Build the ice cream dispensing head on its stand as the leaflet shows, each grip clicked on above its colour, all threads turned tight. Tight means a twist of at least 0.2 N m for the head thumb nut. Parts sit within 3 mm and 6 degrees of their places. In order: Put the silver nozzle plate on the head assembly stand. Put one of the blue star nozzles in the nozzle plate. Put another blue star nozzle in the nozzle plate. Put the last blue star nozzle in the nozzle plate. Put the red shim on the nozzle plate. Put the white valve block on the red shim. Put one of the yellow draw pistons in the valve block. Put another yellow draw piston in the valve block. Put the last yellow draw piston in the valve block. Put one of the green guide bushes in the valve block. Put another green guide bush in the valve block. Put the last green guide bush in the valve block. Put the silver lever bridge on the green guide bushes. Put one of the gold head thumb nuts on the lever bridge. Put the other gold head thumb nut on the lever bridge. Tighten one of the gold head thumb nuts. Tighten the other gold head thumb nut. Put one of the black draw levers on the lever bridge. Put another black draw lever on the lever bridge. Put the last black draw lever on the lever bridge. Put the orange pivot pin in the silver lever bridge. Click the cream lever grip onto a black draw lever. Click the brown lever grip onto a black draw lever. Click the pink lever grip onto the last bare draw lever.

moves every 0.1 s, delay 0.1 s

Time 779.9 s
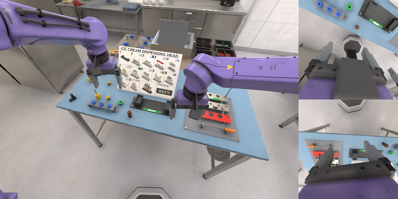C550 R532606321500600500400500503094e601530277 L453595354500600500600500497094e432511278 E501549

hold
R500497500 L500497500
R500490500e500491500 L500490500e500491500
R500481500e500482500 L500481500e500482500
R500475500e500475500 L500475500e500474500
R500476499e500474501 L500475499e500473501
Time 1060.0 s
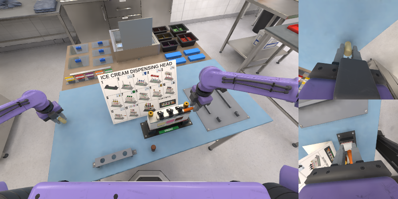C555 R556639338500600500528500404023e614556284 L369668335499600500431500428024e365574260 E500555

hold
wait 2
R500487500 L501487500
R502475499 L504473500
R515469492 L516457499500497500500
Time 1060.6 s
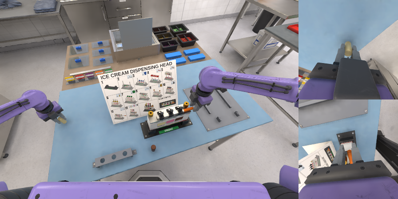C555 R556639338500600499528499404023e614556284 L369667335499600500431500427023e365574260 E500555

R530473484 L530452497500494500500
R546487477 L547456496500490500500
R552499475e533523449 L559465496500488500500
R548507477500500500500 L567472496499486500500
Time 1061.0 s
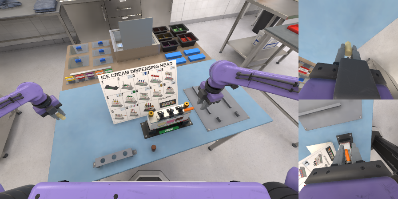C555 R563629334500600500528500404023e620555275 L377653335500600501435500424023e364572255 E500555

R537508483 L569476496499486500500
R522505490 L569477495499485499500
L568477495500485499500
L568477495500485499500e509491528
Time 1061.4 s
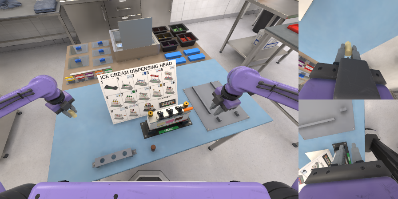C555 R576631328499600500528501404023e627562261 L399643333499600500449500414023e364570259 E500555

L568477495500486499500e511488530
L569478495500486499500e515485535
L569477495500486499500e520480539
L569476495500485500500e524476541
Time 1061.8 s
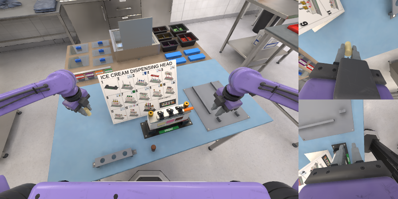C555 R577631327500600500528500404023e627563261 L422636331499600501464500407023e368566269 E500555

L569476495500485500500e528476542
L568476495500485500500
L569477495500485499500
L569477495500485499500
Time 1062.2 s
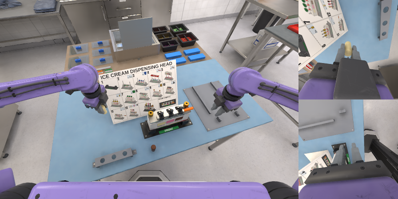C555 R577632327500600500528500404023e627563261 L445628329499600501480500402023e377558283 E500555

L569477495500486499500e547472535
L569476495500486499500e551474532
L568476496500486499500e554475528
L568476496500485499500e557474523
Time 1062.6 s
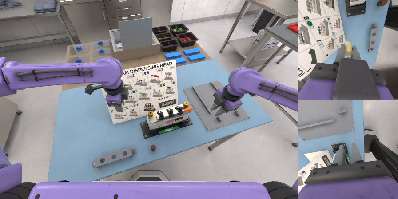C555 R577632327500600500528500404023e627563261 L468620328499600500496500400023e393548295 E500555

L569476496500485499500e559476519
L569476496500485499500e561478514
L568477496500486499500e561481510
L563487496500487499500e558487508
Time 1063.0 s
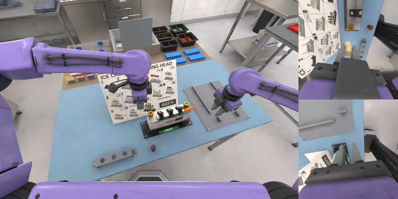C555 R577632327500600500528500404023e627563261 L490613326499600500514500401023e413540302 E500555

L555498497501488499500e552495507
L538512498
L521520500
L507518501500498499500
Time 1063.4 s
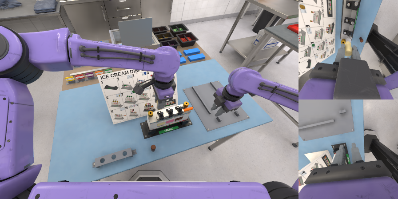C555 R577632327500600500528500404023e627563261 L509611324499600500527500404023e430537304 E500555

hold
hold
hold
hold
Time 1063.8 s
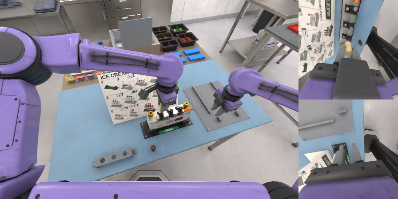C555 R577632327500600500528500404023e627563261 L511615324500600500529500404023e433539305 E500555

L502503499
L502506499
L502509499
L501510499
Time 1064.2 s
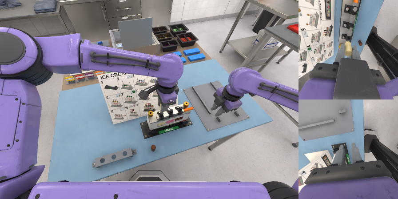C555 R577632327500600500528500404023e627563261 L512616324500600500529500404023e433539306 E500555

L500511499
L500513499
L500512500
L500511500
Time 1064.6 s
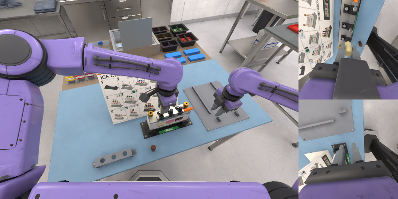C555 R577632327500600500528500404023e627563261 L512620324499600500529500404023e434540306 E500555

L500509500
L499511500e500507503
L499513500e500510504
L500515500
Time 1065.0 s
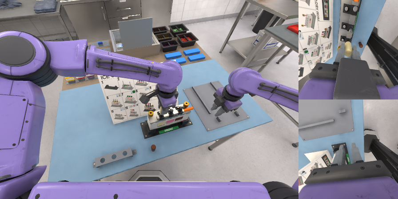C555 R577632327500600500528500404023e627563261 L512622324500600500529500404023e435541307 E500555

hold
hold
hold
R501501502 L499510500
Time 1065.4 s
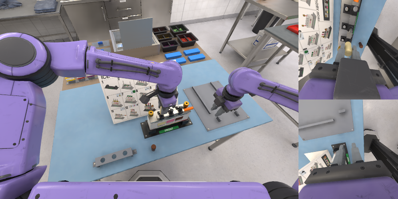C555 R577631327500600500528500404023e627563262 L513622325500600501529501404023e434542308 E500555

L499506500
L499501500
L500497500
L500496500
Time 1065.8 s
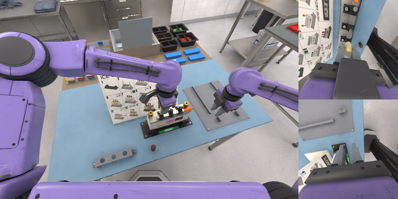C555 R577632327500600500528500404023e627563261 L512621324500600500529500404023e434542307 E500555

hold
hold
hold
hold
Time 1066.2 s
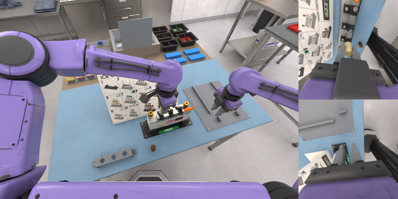C555 R577631327500600500528500404023e627563261 L512621324500600500529500404023e434541306 E500555

L499500499
L499501499500500500514
hold
hold
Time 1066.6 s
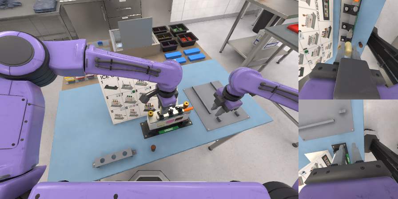C555 R577631327500600500528500404023e627563261 L512621324500600500529500404023e434541307 E500555

L500501500
hold
hold
hold
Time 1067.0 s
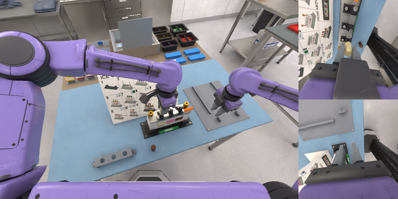C555 R577632327500600500528500404023e627563261 L512621324500600500529500404037e434541307 E500555

hold
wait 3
L500488500
R498500499500500500523 L499475500
R489502495 L493458500e489483491
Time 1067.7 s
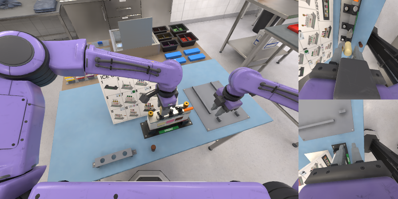C555 R577632327500600500528500404029e627563261 L512620324499600500529500404037e434541306 E500555

R476505490 L484452500e480481489
R460508484 L466465501e465487489
R447510479 L449485502e453494489
R439512476 L437505503499500500500e445504489
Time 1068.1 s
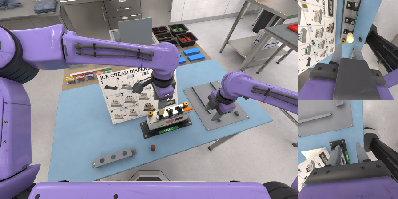C555 R569634324500600500528500404046e625562264 L505606324500600500529500404037e428535303 E500555

R436512475500499500500 L433515503e442510488
R437513474 L434520503e443514485
R438513473 L435521502e444517482
R438513472 L435521502e446519479
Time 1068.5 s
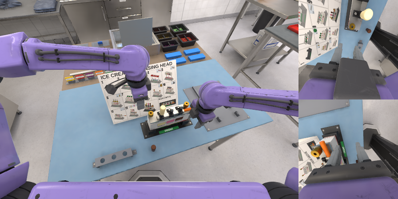C555 R548638316501600500529500404046e619556276 L484611326500600500528500404037e409537299 E500555

R437513473 L435521502e447521475
R436513472 L434521502e450522472
R436513472 L434521502e452524468
R437513471e437499541 L434520502e455526465
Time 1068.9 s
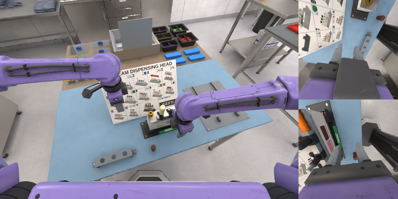C555 R527642307501600500529500404046e604552292 L463617326500600500529499404037e391544291 E500555

R439514472e435502535 L434521502
R446520474e439511530 L435520502
R455527479 L435520502
R470531486 L436520502
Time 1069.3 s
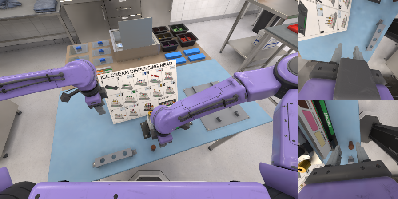C555 R508648298501600500529500404046e583552305 L441624327500600499529499404037e376553279 E500555

R484530492 L439519503
R494521498 L450516502
L462512501
R500503500500500500500 L478507501
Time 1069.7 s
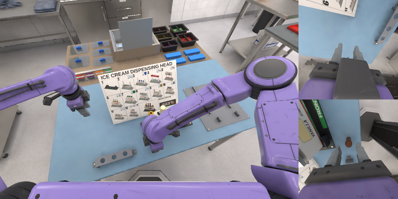C555 R502657295500600500529500404046e572558310 L422631328501600499528499404037e368562267 E500555

hold
hold
L500500500
hold
hold
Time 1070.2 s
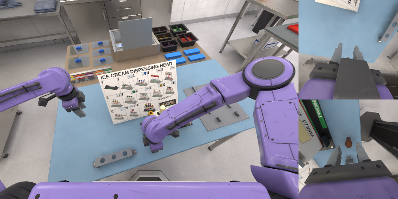C555 R502657295500600500529500404046e572558310 L417632329500600499529499404037e366564264 E500555

R501508500
R501516499e498513502
R502524499e497519503
R501525499500501501500
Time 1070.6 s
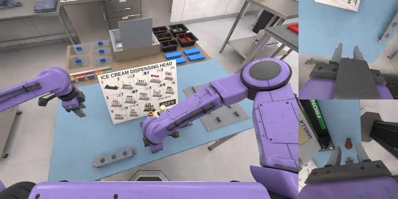C555 R502660295501600500529500404046e571559310 L417632329500600500529500404037e366563264 E500555

R500521500
R500516499
R500509500
hold
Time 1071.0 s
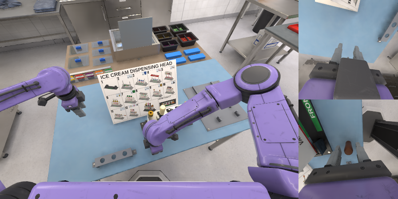C555 R502666295500600500528500404046e570564311 L417631329500600499529500404037e366564263 E500555

hold
hold
R500500500500500500460
R500500500500500500460
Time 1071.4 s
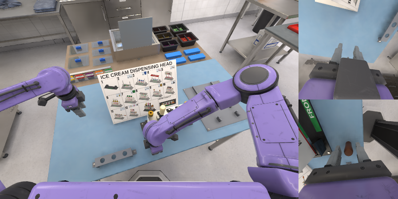C555 R502667295500600500528500404044e570565311 L417631329500600499529500404037e366564263 E500555

R500500500500500500471
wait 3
R500487500
R501474500e507481497
R501455501e511470493
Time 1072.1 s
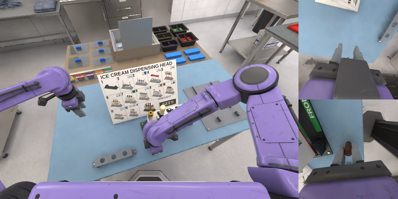C555 R502667295500600500528500404024e570565311 L417631329500600499529500404037e366564263 E500555

R502444502e517464490
R505436505e521460485
R507433507e525461482
R511433511e529463478
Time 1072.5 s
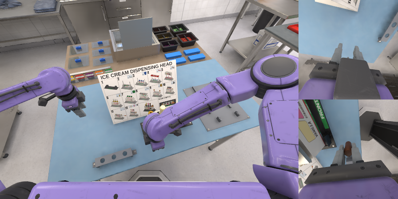C555 R503650296499600500528501404024e575554308 L417632329500600499529500404037e366564264 E500555

R514435515e531469476
R519438521e534474474
R524442526e535481473
R530449533e536488474
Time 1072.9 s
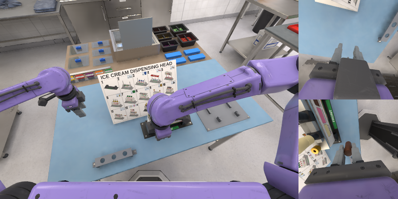C555 R507628300499600500528500404024e586543300 L417632329500600499529500404037e366564264 E500555

R535456538e535494475
R539463542e533500477
R541469545e529504480
R543475547e524507483
